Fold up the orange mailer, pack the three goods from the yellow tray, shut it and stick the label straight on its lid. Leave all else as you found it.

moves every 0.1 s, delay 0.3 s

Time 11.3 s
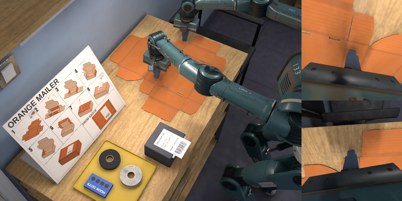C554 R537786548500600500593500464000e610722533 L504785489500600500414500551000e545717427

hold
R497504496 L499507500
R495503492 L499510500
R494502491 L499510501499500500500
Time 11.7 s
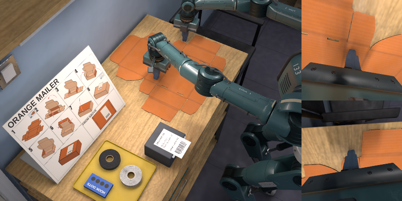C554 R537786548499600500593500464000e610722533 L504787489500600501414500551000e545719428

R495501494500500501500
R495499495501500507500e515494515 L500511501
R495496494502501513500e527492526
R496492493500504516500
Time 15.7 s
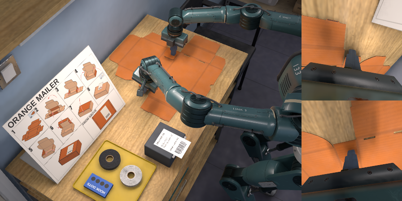C554 R522784522500600500586500450000e596721513 L490782468488597524416478550000e530709392

L513495524498502494500e503497527
L514499526492502497500
L514504526488502499500
L513510525486502500500
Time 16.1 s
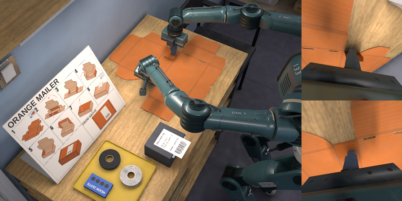C554 R522784522500600500586500450000e596721513 L496778477501593538412483545000e530712389

L510514522485501501500
L507516515485501501500
L504516509487500500500
L501513504490500501500
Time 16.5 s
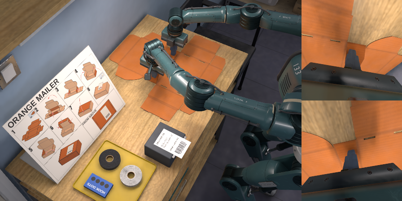C554 R522784522500600500586500450000e596721513 L503780487503598520414493550000e534711408

R500509499 L500505502493500503500
R500491499 L498482500496500502500
R501470499 L499460499
R509459500 L508457494e485466479
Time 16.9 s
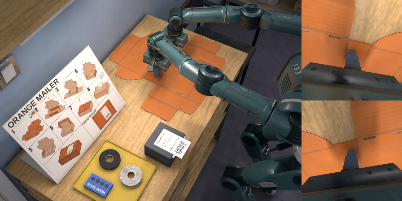C554 R522784522500600500586500450000e596720513 L505785491501600502414500551000e545717428

R518463499500498500500 L518466489e482465469
R526475499500497500500 L524481484
R537488498500496500500e533487541 L533496479500500500500
R546499498499496500500 L540508475
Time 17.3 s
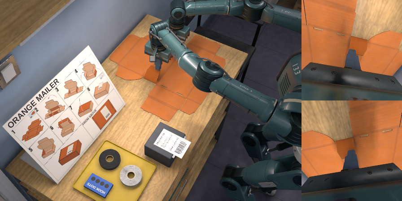C554 R525771521500600500587500450000e599715519 L507770489500600500414500551000e543708425

R549508500499496500500 L542516474e489491467
R550514502500496499500 L542522475e492494472
R549518503500497499500 L542524475e495495479
R549520503499497499500 L540524476500500500500
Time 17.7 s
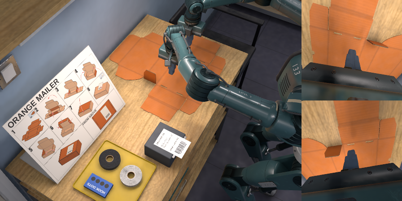C554 R542767521499600500590501456000e613709536 L522769479500600500414500551000e536699408

R549520504499497499500 L537524478
R547520504499497500500 L529525483
R541521503500497500500 L515524491500500499500
R531521502500498499500 L504518498
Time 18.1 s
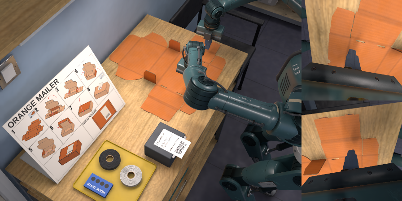C554 R563775522500600500592500460000e631711549 L540779468499600500414499551000e533696399

R516520501 L500509500
R504517501 L500507500
R499510501
hold
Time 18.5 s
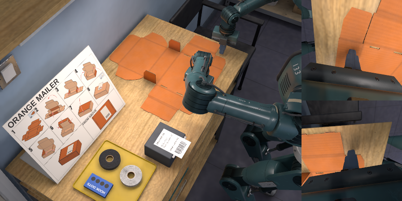C554 R578782524499600500593500463000e647715554 L546787465500600500414500551000e532700397

hold
R496503495 L500509500
R494502491 L500510500
R493502490
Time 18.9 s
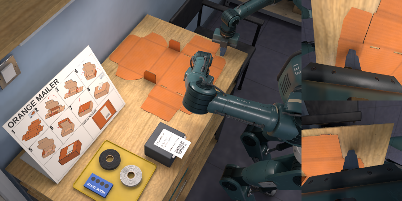C554 R580786524500600500593500463000e647717554 L546787465500600500414499551000e532700397

R495501494500499501500
R496498496501500508500
R495495495502501514500
R495491493500504516500e521495505
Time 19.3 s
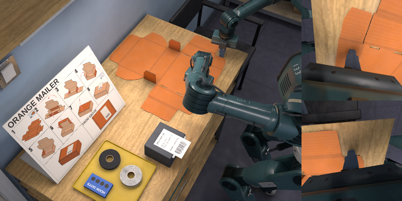C554 R579786521500600501593500463000e645717554 L546787465500600500414499551000e532700397

R495490491495508515500e522497504
R493489489490510513500
R491489486486509511500
R489490482483504509500
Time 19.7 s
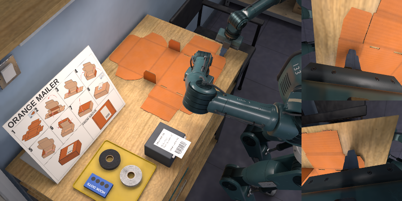C554 R578784521482598504589518458000e652716555 L546787465500600500414500551000e532700397

R487491479483500507500
R485493478489499502500
R485495477495498496500
R484498475501498492500
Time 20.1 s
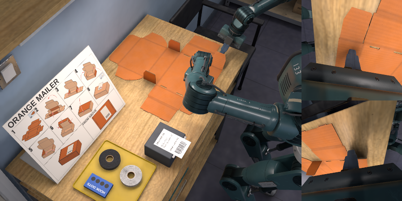C554 R576778516468594487581521445000e660717556 L546787464499600500414499551000e532700397

R483504475505498489500
R483511476507498488500e447494485
R486512480508499488500e453495483
R491514486508499488500
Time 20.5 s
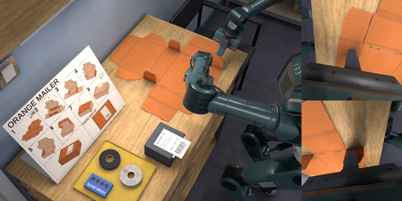C554 R570777505475595482584512447000e651717555 L546787464499600500414499551000e532700397

R494515492507499489500 L500509500
R497516497506499492500 L498499497500501499500
R499515500505500495500 L494489492500503500500
R500512501 L484485477500505500500e498488473
